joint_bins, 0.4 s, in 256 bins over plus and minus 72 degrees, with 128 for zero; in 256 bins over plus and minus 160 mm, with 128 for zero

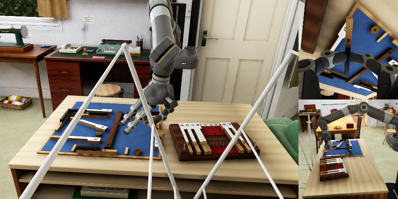R joints 13 60 21 54 -52 92 38, 754 -69 110, -12 -10 -99, 53 -85 2, 5, tips 0 -16 158, 30 126 155, 0 12 160, -30 115 166. Torso joints 787. Base. Camera 1553 -66 570, -91 -3 -42, -4 100 3

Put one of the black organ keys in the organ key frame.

116 135 129 116 129 140 157 0 128 128 128 128 128 128 128 128 128 128 128 128 128 128 128 128
